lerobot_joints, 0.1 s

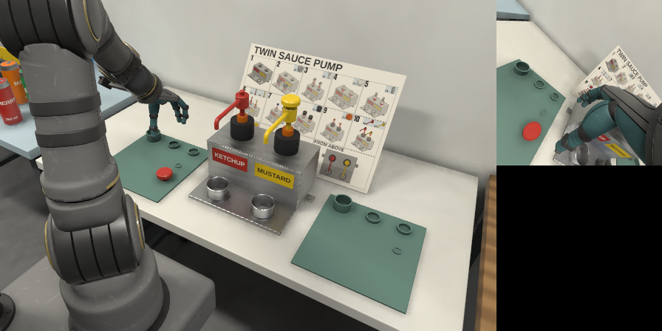R joints -48 8 -11 119 -45 34 79, 434 203 158, -1 0 -100, 99 -13 -1, 74, tips 13 -4 105, 20 82 106, 6 83 105. Torso joints 534. Base. Camera -136 -322 616, 70 38 -60, 49 -87 2
{"j1.pos": -47.8, "j2.pos": 7.8, "j3.pos": -11.0, "j4.pos": 119.0, "j5.pos": -45.1, "j6.pos": 34.4, "j7.pos": 78.6, "grip.pos": 92, "thumb_x.pos": 12.9, "thumb_y.pos": -4.5, "thumb_z.pos": 104.9, "index_x.pos": 19.8, "index_y.pos": 82.3, "index_z.pos": 105.7, "middle_x.pos": 5.6, "middle_y.pos": 82.6, "middle_z.pos": 105.2, "t1.pos": 533.9, "forward.pos": 0.0, "left.pos": 0.0, "turn_left.pos": 0.0}

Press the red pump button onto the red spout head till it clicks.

{"j1.pos": -57.8, "j2.pos": 18.6, "j3.pos": -17.7, "j4.pos": 119.4, "j5.pos": -52.0, "j6.pos": 30.3, "j7.pos": 97.7, "grip.pos": 92, "thumb_x.pos": 13.0, "thumb_y.pos": -4.3, "thumb_z.pos": 104.8, "index_x.pos": 19.7, "index_y.pos": 82.3, "index_z.pos": 105.7, "middle_x.pos": 5.6, "middle_y.pos": 82.8, "middle_z.pos": 105.2, "t1.pos": 533.0, "forward.pos": 0.0, "left.pos": 0.0, "turn_left.pos": 0.0}
